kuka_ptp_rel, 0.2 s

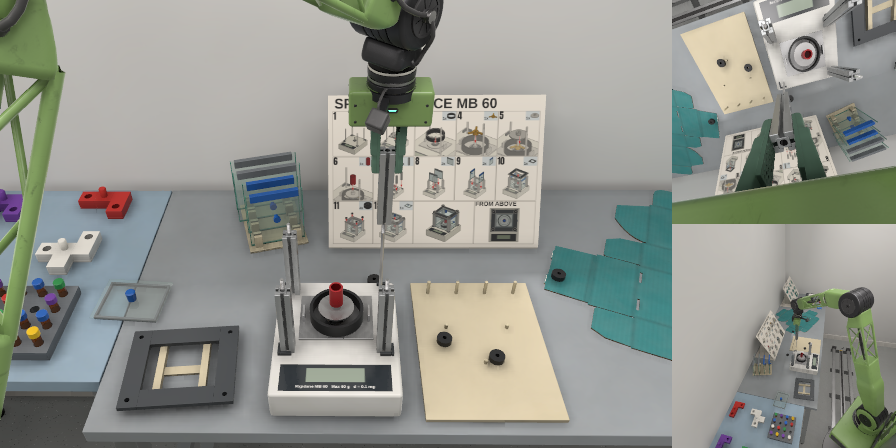R joints 8 23 98 0 59 -41, 784 -102 312, 0 0 -100, -54 84 0, 22. Torso joints 577. Base. Camera 141 -451 814, 64 44 -64, 56 -83 -1

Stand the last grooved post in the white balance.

PTP_REL {A1 -0.02, A2 0.15, A3 0.27, A4 0.00, A5 -0.41, A6 0.02}
GRIP(11.7)
